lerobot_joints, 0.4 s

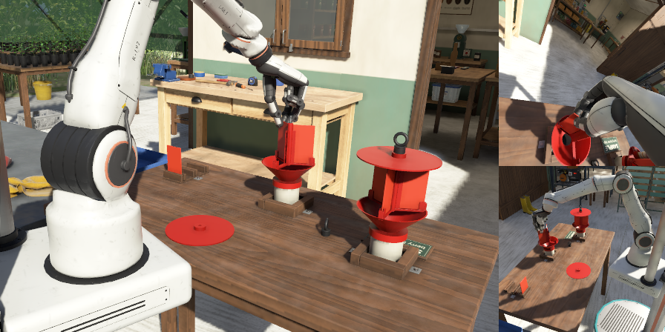R joints -28 22 91 -51 47 49, 708 251 1106, 6 -3 -100, 98 -18 6, 0, tips 22 56 177, 34 76 178, 9 74 177, -14 61 80, -31 59 72. Torso joints 577. Base. Camera -193 -709 1392, 60 74 -31, 78 -62 4
{"j1.pos": -27.6, "j2.pos": 21.8, "j3.pos": 90.8, "j4.pos": -51.3, "j5.pos": 47.5, "j6.pos": 49.2, "grip.pos": 0, "thumb_x.pos": 21.5, "thumb_y.pos": 56.3, "thumb_z.pos": 176.6, "index_x.pos": 33.6, "index_y.pos": 76.3, "index_z.pos": 177.5, "middle_x.pos": 9.3, "middle_y.pos": 73.9, "middle_z.pos": 177.5, "ring_x.pos": -14.3, "ring_y.pos": 61.1, "ring_z.pos": 79.7, "little_x.pos": -31.1, "little_y.pos": 59.2, "little_z.pos": 72.1, "t1.pos": 577.1, "forward.pos": 0.0, "left.pos": 0.0, "turn_left.pos": 0.0}

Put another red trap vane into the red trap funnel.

{"j1.pos": -27.5, "j2.pos": 21.6, "j3.pos": 91.1, "j4.pos": -51.0, "j5.pos": 47.0, "j6.pos": 48.7, "grip.pos": 2, "thumb_x.pos": 21.4, "thumb_y.pos": 53.5, "thumb_z.pos": 176.9, "index_x.pos": 33.6, "index_y.pos": 79.2, "index_z.pos": 177.6, "middle_x.pos": 9.2, "middle_y.pos": 76.7, "middle_z.pos": 177.7, "ring_x.pos": -14.5, "ring_y.pos": 61.5, "ring_z.pos": 79.4, "little_x.pos": -30.3, "little_y.pos": 58.8, "little_z.pos": 72.5, "t1.pos": 576.9, "forward.pos": 0.1, "left.pos": 0.0, "turn_left.pos": 0.0}
